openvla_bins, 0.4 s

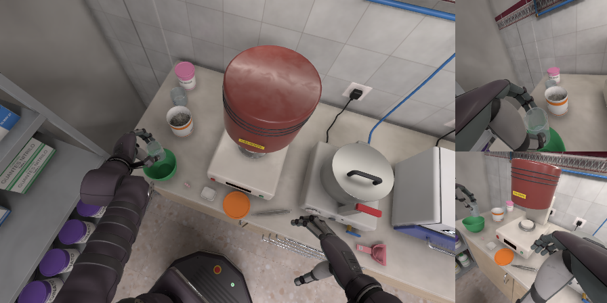R 176 252 537, -43 31 85, 10 -92 39, 114, tips 15 -25 137, 21 110 140, 4 110 141, -13 110 136, -28 111 118. L -244 -10 696, 27 6 96, 43 88 -18, 43, tips 16 -11 140, 24 -69 140, 6 -68 140, -9 -37 57, -23 -35 52. Camera 828, 1 -39 -92

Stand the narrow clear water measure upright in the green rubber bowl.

128 128 128 128 128 128 255 128 128 128 128 128 128 128 128 128 128 128 128 128 128 128 127 135 127 125 131 121 63 128 128 128 128 128 128 128 128 128 128 128 128 128 128 128
